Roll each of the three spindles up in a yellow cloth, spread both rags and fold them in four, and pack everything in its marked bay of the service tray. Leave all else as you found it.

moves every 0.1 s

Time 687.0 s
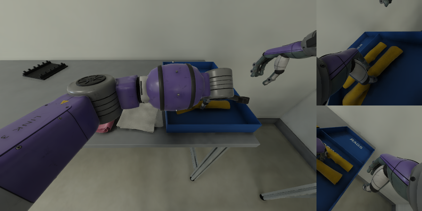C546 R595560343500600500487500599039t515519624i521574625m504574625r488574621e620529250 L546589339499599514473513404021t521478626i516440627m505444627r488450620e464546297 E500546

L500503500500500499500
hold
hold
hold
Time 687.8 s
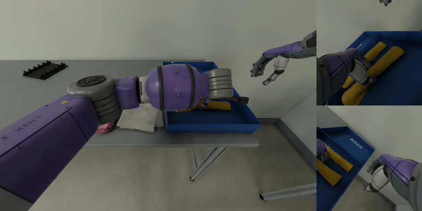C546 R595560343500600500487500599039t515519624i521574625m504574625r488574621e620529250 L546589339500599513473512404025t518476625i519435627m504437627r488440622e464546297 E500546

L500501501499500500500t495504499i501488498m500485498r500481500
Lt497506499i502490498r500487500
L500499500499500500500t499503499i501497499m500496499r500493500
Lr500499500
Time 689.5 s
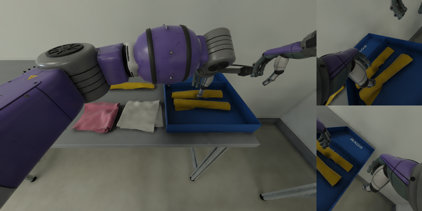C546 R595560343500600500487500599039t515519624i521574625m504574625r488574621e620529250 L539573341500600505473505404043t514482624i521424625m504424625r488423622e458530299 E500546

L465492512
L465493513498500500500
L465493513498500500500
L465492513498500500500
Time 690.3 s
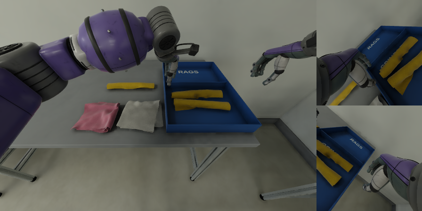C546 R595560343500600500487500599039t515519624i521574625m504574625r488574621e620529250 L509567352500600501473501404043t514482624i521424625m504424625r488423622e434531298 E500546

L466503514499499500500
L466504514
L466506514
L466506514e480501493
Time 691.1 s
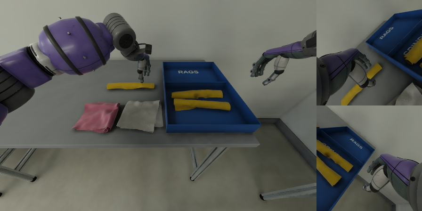C546 R595560343500600500487500599039t515519624i521574625m504574625r488574621e620529250 L482571363500600500474500403043t514482624i521424625m504424625r488423622e417534292 E500546

L466505514
L467505514
L474505511
L480503508
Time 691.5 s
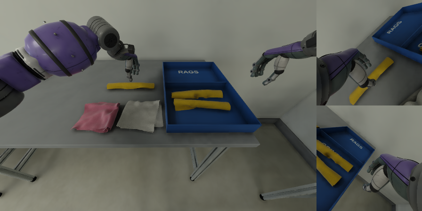C546 R595560343500600500487500599039t515519624i521574625m504574625r488574621e620529250 L467574369501600500475500403043t514482624i521424625m504424625r488423622e412536289 E500546

L489502504
Le498496499
hold
hold
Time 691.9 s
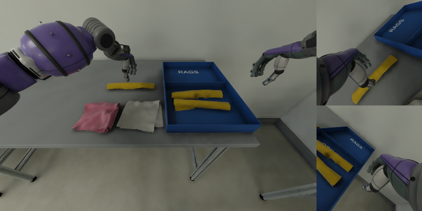C546 R595560343500600500487500599039t515519624i521574625m504574625r488574621e620529250 L464574370501600500475500403043t514482624i521424625m504424625r488423622e411535289 E500546

L499504502500499500500t501503500i500497500m500497500r500497500
L497508504
L496514506
L495518508500499500500
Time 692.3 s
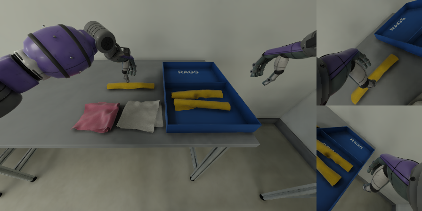C546 R595560343500600500487500599039t515519624i521574625m504574625r488574621e620529250 L464576371501600500476500403048t515485624i521421625m504421625r488421622e411537289 E500546

L495520507
L495520506
L497521504
L498520504
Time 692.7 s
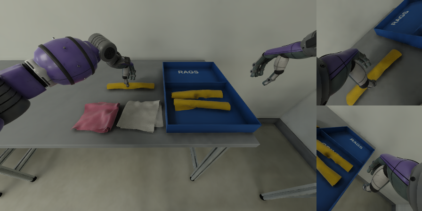C546 R595560343500600500487500599039t515519624i521574625m504574625r488574621e620529250 L461586374501600500477500403049t515485624i521421625m504421625r488421622e412541289 E500546

L499517502
L499512501
L500507500
hold
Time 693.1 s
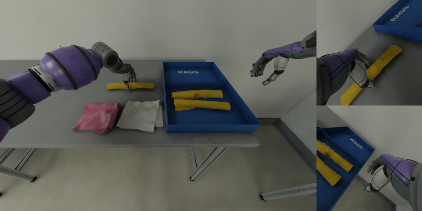C546 R595560343500600500487500599039t515519624i521574625m504574625r488574621e620529250 L461591375501600500476500403049t515485624i521421625m504421625r488421622e413543289 E500546

hold
hold
Lt500495500i500505500m500505500r500505500
hold
Lm500505500r500505500
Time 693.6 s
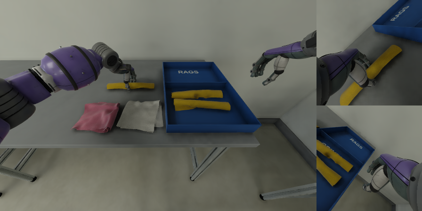C546 R595560343500600500487500599039t515519624i521574625m504574625r488574621e620529250 L461591375501600500476500403041t515481624i521425625m504425625r488425622e413544289 E500546

Lt500496500i500504500m500505500r500505500
Li500504500m500505500r500505500
Lm500505500r500505500
Lt500497500i500504500m500505500r500505500
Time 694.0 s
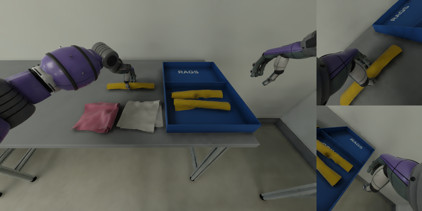C546 R595560343500600500487500599039t515519624i521574625m504574625r488574621e620529250 L461591375501600500477500403033t515478624i521429625m504430625r488430622e413544289 E500546

Lm500505500r500505500
Lt500497500i500504500m500505500r500505500
Lt499497500i500504500m500505500r500505500
Li500504500m500505500r500505500
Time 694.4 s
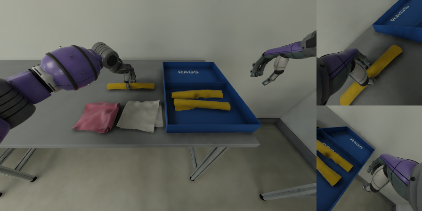C546 R595560343500600500487500599039t515519624i521574625m504574625r488574621e620529250 L461591375501600500477500403027t515476624i521432625m504436626r488437622e413543289 E500546

Lt500496500i500505500m500505500r500505500
Li500505500m500506499r500505500
Lt500494500i499506500m500507499r500505500
Lt500499500i499507500m500507499r500506500
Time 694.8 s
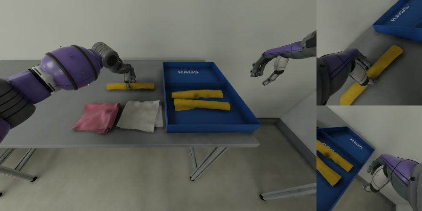C546 R595560343500600500487500599039t515519624i521574625m504574625r488574621e620529250 L461591375501600500476500403026t515478625i521435626m503439626r487442622e413543289 E500546

Li500508499m501502499r500506500
Li500509499r500506499
Lt500494499i500506499m500502499
Lt501480496i499510497m500506498r500502499
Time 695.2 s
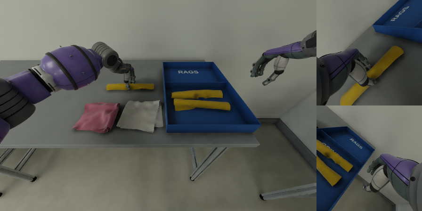C546 R595560343500600500487500599039t515519624i521574625m504574625r488574621e620529250 L461591375501600500476500403026t515481625i521438627m504441625r487446622e413543289 E500546

Lt502467490i499517493m500509496
Lt504458484i499523490m501511495
hold
hold
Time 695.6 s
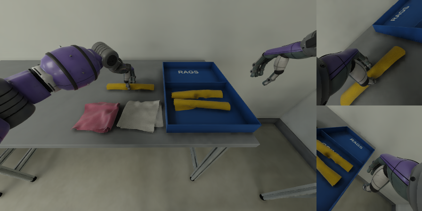C546 R595560343500600500487500599039t515519624i521574625m504574625r488574621e620530250 L461591375500600500477500403024t516480625i524439626m505442625r487445622e413543289 E500546

Lt503457484i496523490m500513495r501507497
hold
Lm500513495
L500502500500500500500t502455483i492522491m500513494
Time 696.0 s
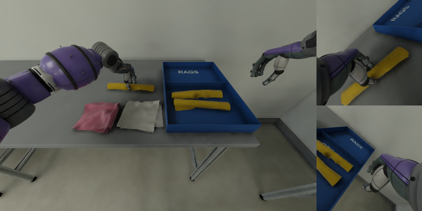C546 R595560343500600500487500599039t515519624i521574625m504574625r488574621e620530250 L461591375500600500477500403023t517481625i529441625m504443625r487445622e413543289 E500546

hold
Lt502453483
Lm502512495
hold
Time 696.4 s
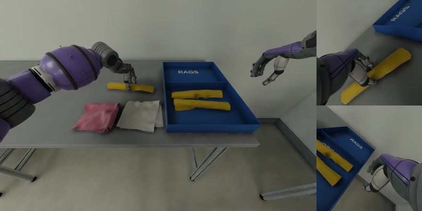C546 R595560343500600500487500599039t515519624i521574625m504574625r488574621e620530250 L461591375500600500477500403023t517483626i530444625m503445625r487446622e413543289 E500546

hold
Lt503451482m501513494
hold
L500500499
L500497499i490520492
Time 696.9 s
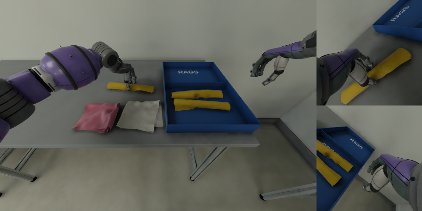C546 R595560343500600500487500599039t515519624i521574625m504574625r488574621e620529250 L461591375500600500477500403023t516483626i530444625m503445626r487446622e413543289 E500546

L500493499
L500489499i493523490
L500485500t502454482i501527489m503515493
L501484499t500455482
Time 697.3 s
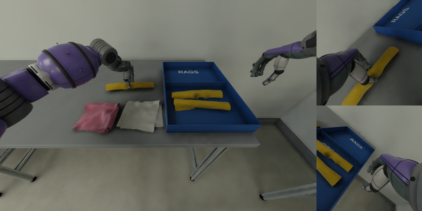C546 R595560343500600500487500599039t515519624i521574625m504574625r488574621e620529250 L461588374500600500477500403022t521479626i519439627m503444627r487448621e412542289 E500546

L501484499i500528488
L500484499
L500486499t499453481m498516492e499491501
L500490499i498528488e499493500
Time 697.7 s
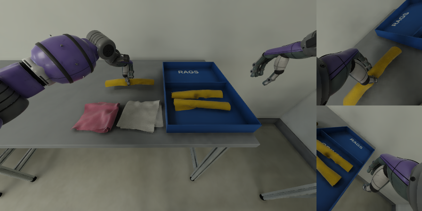C546 R595560343500600500487500599039t515519624i521574625m504574625r488574621e620529250 L461582374500600500477500403022t521479626i521440627m505444627r487448621e412539289 E500546

L500494499e500495501
hold
L500498500
hold
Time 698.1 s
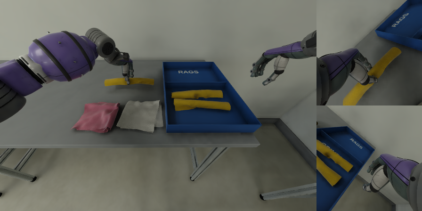C546 R595560343500600500487500599039t515519624i521574625m504574625r488574621e620529250 L461581374500600500477500403022t521479626i521440627m501445627r487449621e412538289 E500546

hold
hold
hold
hold
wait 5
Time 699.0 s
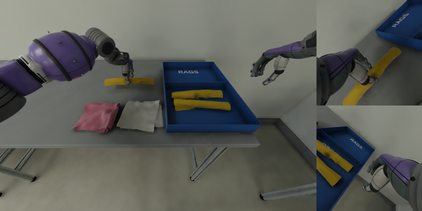C546 R595560343500600500487500599039t515519624i521574625m504574625r488574621e620529250 L461581374500600500477500403022t521479626i521440627m501445627r487449621e412538289 E500546

hold
hold
hold
hold
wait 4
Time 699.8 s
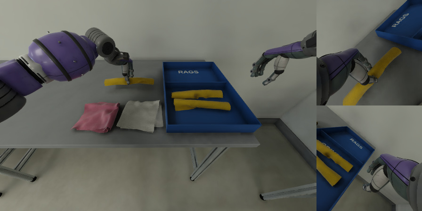C546 R595560343500600500487500599039t515519624i521574625m504574625r488574621e620529250 L461581374500600500477500403022t521479626i521440627m501445627r487449621e412538289 E500546

hold
hold
hold
hold
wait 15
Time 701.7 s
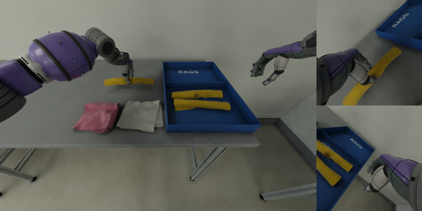C546 R595560343500600500487500599039t515519624i521574625m504574625r488574621e620529250 L461581374500600500477500403022t521479626i521440627m501445627r487449621e412538289 E500546

hold
hold
hold
hold
hold
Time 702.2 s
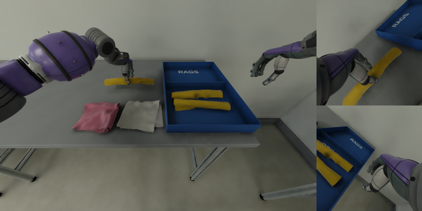C546 R595560343500600500487500599039t515519624i521574625m504574625r488574621e620529250 L461581374500600500477500403022t522479626i521440627m501445627r487449621e412538289 E500546

Li498528488
hold
hold
Lt498452481m504515493
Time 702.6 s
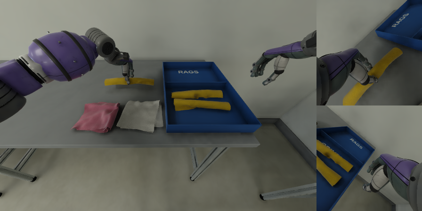C546 R595560343500600500487500599039t515519624i521574625m504574625r488574621e620529250 L461581374500600500477500403022t522479626i522440627m502445627r487448621e412538289 E500546

hold
hold
hold
hold
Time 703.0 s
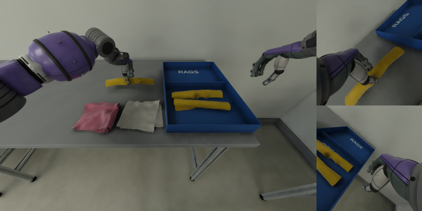C546 R595560343500600500487500599039t515519624i521574625m504574625r488574621e620529250 L461581374500600500477500403022t522480626i523441627m508444627r487448621e412538289 E500546

hold
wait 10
L503492496
L507485492
L511476489500501500500
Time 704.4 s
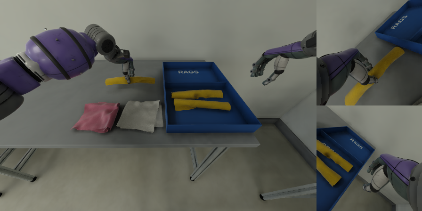C546 R595560343500600500487500599039t515519624i521574625m504574625r488574621e620529250 L463577372500600500477500403022t522480626i523441627m508444627r487448621e411537289 E500546

L514473486
L520476483
L524483482
L528491482500501500500
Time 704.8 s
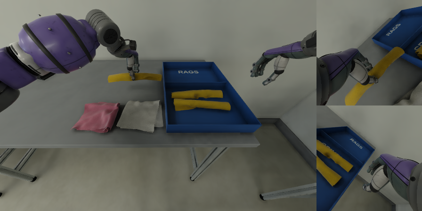C546 R595560343500600500487500599039t515519624i521574625m504574625r488574621e620529250 L472569365500600500476500403022t522480626i523441627m508444627r487448621e411534289 E500546

L530496482
L533497481e511496506
L533497481e512495506
L531497481499501500500e514496507
